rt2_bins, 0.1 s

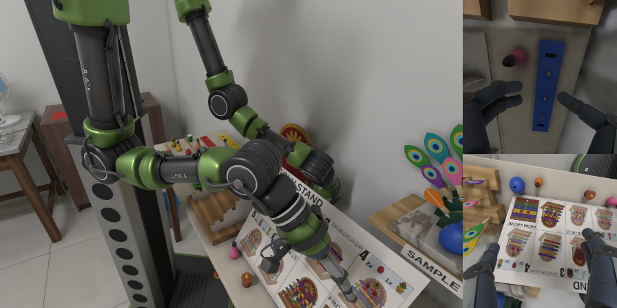R 433 -322 253, 28 16 -94, -74 66 -11, 126, tips 0 -75 146, 12 74 147, -12 74 147. L 545 30 51, -1 -1 -100, 81 59 -2, 49, tips 0 34 130, 12 -32 131, -12 -32 131. Base. Camera 327 -623 666, -12 85 -51, 99 13 -1

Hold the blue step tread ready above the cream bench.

0 128 128 128 128 128 128 0 128 128 128 128 128 128 128 128 128 128 128 128 128 128 128 156 128 128 128 128 128 128 128 128 128 128 128 128
